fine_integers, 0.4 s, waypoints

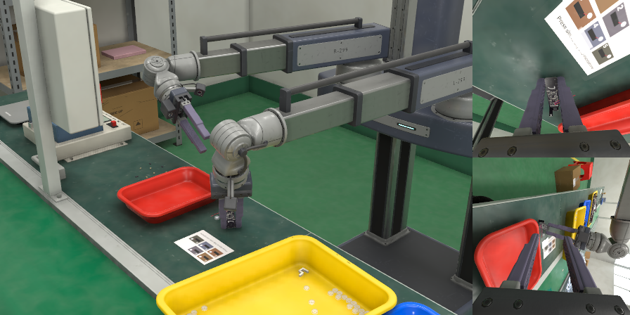R 651 -118 122, 5 87 -49, 10 48 87, 40. L 717 65 14, -21 -27 -94, 83 -56 -2, 20. Camera 1423 956 696, -57 -70 -42, -77 63 -1
65096,-11822,12165,-1808,-26996,-15864,3968,71739,6488,1444,26123,13838,-4758,1969

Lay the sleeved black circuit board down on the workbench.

65120,-11772,12266,-1806,-26988,-15876,3968,71717,6459,1544,26134,13839,-4754,3670
